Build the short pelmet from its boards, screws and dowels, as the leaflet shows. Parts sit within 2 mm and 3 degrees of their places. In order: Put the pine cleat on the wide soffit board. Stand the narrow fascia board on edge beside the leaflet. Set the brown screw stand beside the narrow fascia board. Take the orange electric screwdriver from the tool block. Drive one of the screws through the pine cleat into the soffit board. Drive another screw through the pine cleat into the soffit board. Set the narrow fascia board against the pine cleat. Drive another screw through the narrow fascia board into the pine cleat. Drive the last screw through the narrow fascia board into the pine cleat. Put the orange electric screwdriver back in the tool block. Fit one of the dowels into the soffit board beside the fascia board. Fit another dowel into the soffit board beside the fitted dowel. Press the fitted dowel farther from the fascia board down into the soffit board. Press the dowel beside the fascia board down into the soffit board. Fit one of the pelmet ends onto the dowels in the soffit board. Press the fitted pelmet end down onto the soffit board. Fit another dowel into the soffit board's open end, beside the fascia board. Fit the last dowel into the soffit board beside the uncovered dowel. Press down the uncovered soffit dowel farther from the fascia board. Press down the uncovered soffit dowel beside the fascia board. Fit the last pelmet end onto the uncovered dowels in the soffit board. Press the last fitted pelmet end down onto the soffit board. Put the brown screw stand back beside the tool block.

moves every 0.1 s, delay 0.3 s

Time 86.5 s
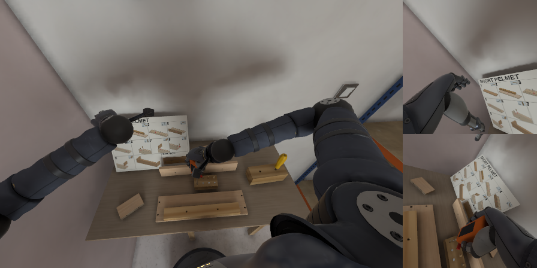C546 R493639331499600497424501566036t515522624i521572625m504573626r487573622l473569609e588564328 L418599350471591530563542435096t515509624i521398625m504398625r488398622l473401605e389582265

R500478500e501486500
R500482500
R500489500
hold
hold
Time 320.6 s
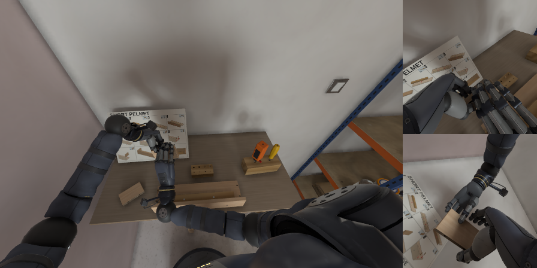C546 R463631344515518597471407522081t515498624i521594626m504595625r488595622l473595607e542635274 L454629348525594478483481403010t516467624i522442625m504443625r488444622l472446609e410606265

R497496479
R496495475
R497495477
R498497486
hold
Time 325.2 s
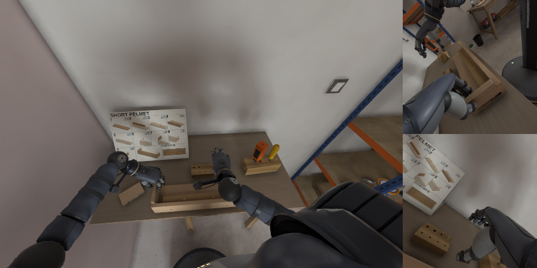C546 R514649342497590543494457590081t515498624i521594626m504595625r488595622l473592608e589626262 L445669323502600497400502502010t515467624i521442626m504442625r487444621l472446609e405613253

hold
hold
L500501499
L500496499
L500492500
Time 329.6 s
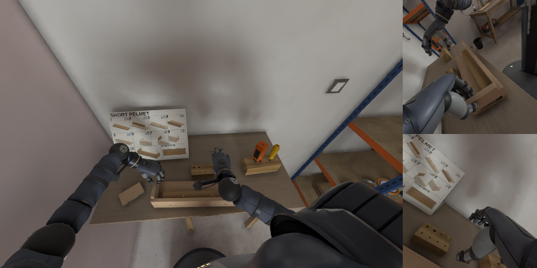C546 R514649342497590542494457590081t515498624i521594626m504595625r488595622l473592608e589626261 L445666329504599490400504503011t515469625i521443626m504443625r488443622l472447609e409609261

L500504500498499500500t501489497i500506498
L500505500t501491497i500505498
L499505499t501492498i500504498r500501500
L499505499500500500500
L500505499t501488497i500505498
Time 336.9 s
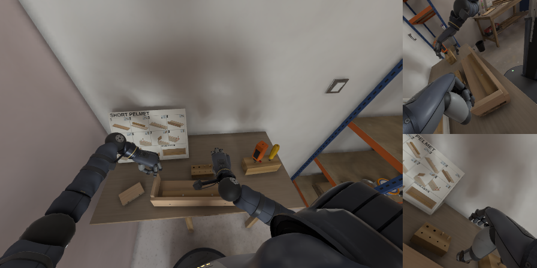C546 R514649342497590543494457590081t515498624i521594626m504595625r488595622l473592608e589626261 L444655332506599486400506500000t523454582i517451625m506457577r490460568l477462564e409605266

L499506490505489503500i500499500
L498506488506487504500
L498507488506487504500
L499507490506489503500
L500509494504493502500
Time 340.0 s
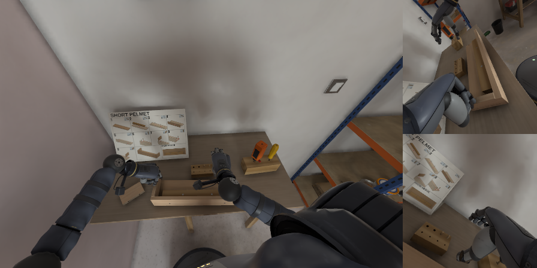C546 R514649343497590543494457590081t515498624i521594626m504595625r488595622l473592608e588626263 L444667328500600501404501474000t521456580i518458622m506457575r490460566l478461560e403616249

hold
L495525499i496477505
L496526499i495476505
L496526499i495475505
hold
Li495473506
hold
Li495472506
Li495470506
L496524499
L496515498i494469506
L496505499i494468506
L498496504i494467504
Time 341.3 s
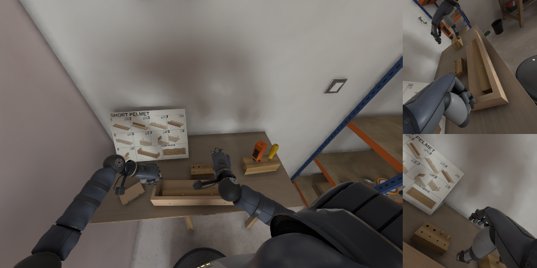C546 R514649343497590543494457590081t515498624i521594626m504595625r488595622l473592608e588626263 L443667328500600501404500473000t521456581i518457623m506457575r490460566l478461560e403616249

L501489509
L503491515i498487501
L501499518i502512499
L500508512i503518498
L499511505i503518497
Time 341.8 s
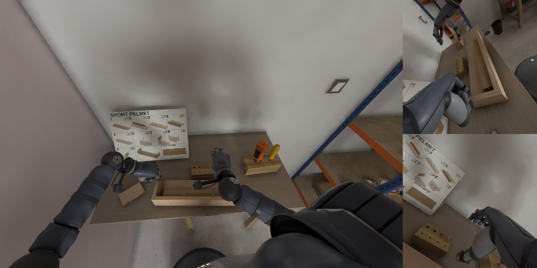C546 R514649342497590542494457590081t515498624i521594626m504595625r488595622l473592608e589626261 L443664330500600500404500474000t522456581i514428629m506457575r490460566l478461560e404614250

L499511500i501510498
L500510499i501507498
L498514499i501507498
L497517499i501507498
L495521498i501507498
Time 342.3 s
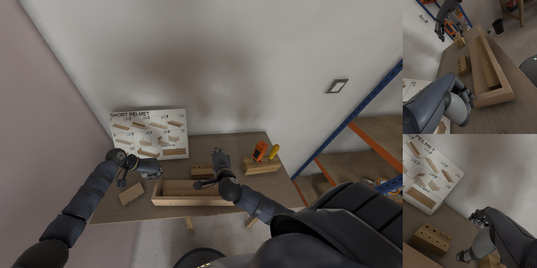C546 R514649342497590543494457590081t515498624i521594626m504595625r488595622l473592608e589626262 L444667334500600501404501474000t522456581i516447626m506457575r490460566l478461560e406614254

L493523497i501504499
L492523496
L491523496i500501500
hold
hold
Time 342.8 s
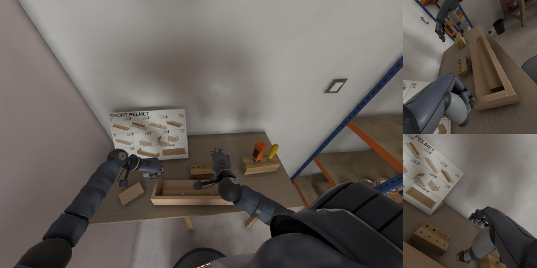C546 R514649343497590543494457590081t515498624i521594626m504595625r488595622l473592608e588626263 L444667336501600503403502474000t521456581i518454624m506457575r490460566l478461560e406614256

Li500499500
hold
L490521495
L489513495i499498501
L489504495i499497501
L492495492i500499500
L496488487i501505499
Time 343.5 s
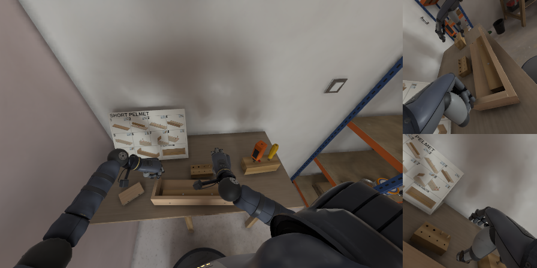C546 R514649342497590543494457590081t515498624i521594626m504595625r488595622l473592608e588626262 L444667336501600502403502474000t522456581i517453624m506457575r490460566l478461560e406614255

L500488479i500499500
L501495472i500499500
L501502473
L501506479i500502500
L500510489
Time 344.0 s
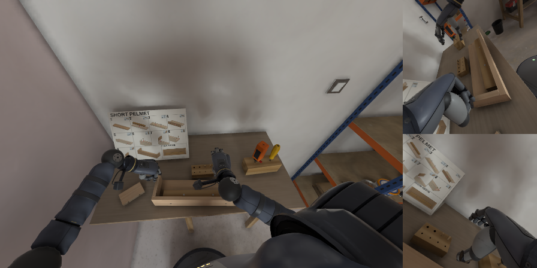C546 R514649342497590543494457590081t515498624i521594626m504595625r488595622l473592608e589626261 L443663327500600500404500474000t522456581i517453624m506457575r490460566l478461560e402616246

L499511497
L500511499i500499500
L501510500
L499512499
L497515498i499495502
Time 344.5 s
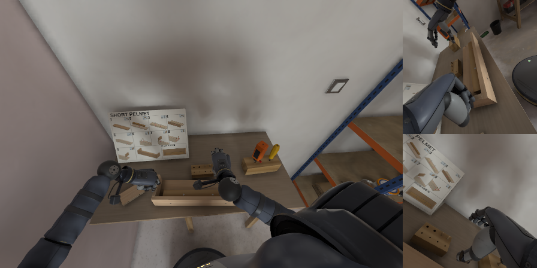C546 R515649342497590543494457590081t515498624i521594626m504595625r488595622l473592608e589626261 L443667320500600500404500474000t522456581i518455624m506457575r490460566l478461560e401618240

L496519498i499493503
L496521497
L494521497i498489504
L493521496i498487505
Li497485506
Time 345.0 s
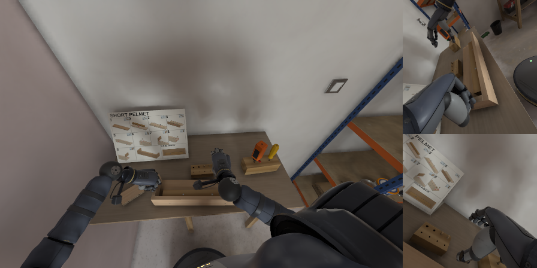C546 R514649342497590543494457590081t515498624i521594626m504595625r488595622l473592608e588626262 L444668321501600501404501474000t522456581i519461620m506457575r490460566l478461560e401618242

Li497484506
Li497483506
hold
L493519496i497483507
L493510496i497487506
L494500497i497484507
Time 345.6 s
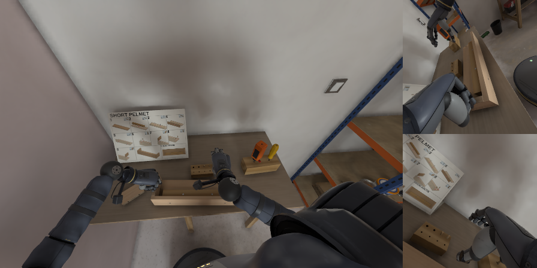C546 R514649342497590543494457590081t515498624i521594626m504595625r488595622l473592608e588626262 L444668321500600501404501474000t522456581i519460619m506457575r490460566l478461560e401618242

L496493502i498492504
L499486510i498491503
L501488520i500503499
L501495527i501504499
L501502526
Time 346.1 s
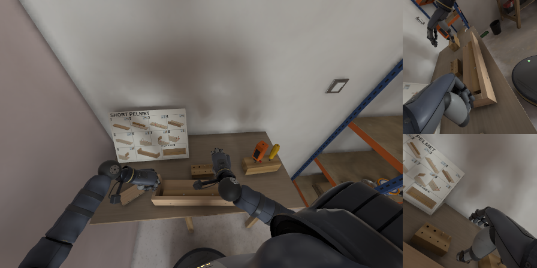C546 R515649342497590543494457590081t515498624i521594626m504595625r488595622l473592608e589626261 L443665321500600500404499474000t522456581i516447625m506457575r490460566l478461560e401617242

L500506522i500501500
L499509512i500502500
L499510503i500501500
L500511499
L501510499
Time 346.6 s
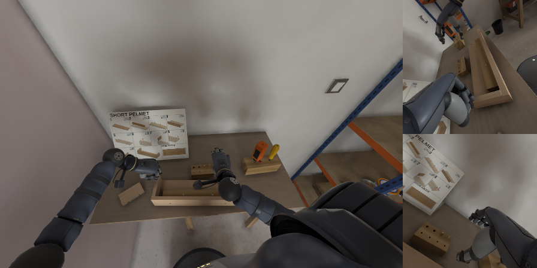C546 R514649342497590542494457590081t515498624i521594626m504595625r488595622l473592608e589626261 L443665333500600500404500474000t522456581i517451625m506457575r490460566l478461560e406614253

L499512499
L498516498
L497519498i499495502
L496522497i499494502
hold
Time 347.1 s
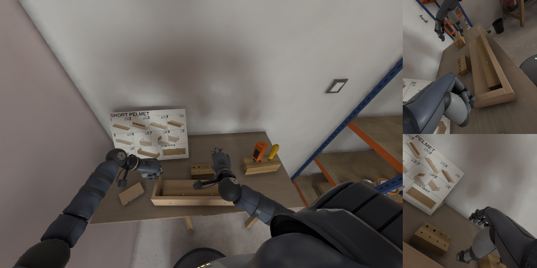C546 R514649342497590543494457590081t515498624i521594626m504595625r488595622l473592608e588626262 L443667335500600501404501474000t521456581i518456623m506457575r490460566l478461560e407614255

L494522496i499493503
Li498491503
hold
Li498489504
Li497486505
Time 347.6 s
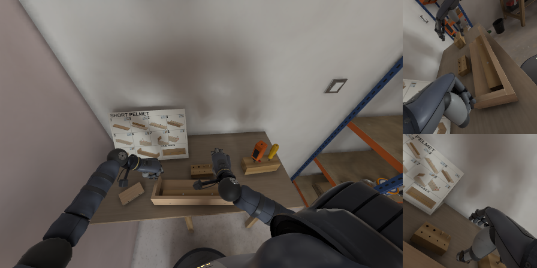C546 R514649343497590543494457590081t515498624i521594626m504595625r488595622l473592608e588626263 L444668336501600502404501474000t521457581i519460621m506457575r490460566l478461560e407614256

Li497484506
Rt500499500i499502500m500494499r500498500 Li497483506
Rt500496500i497506500m500473491r500482497l499498501 Li497483506
Rt500492499i495509499m501458474r501454480l503468499 Li497482506
Rt500491499i495508498m502458460r502448456l506447479 Li497482505
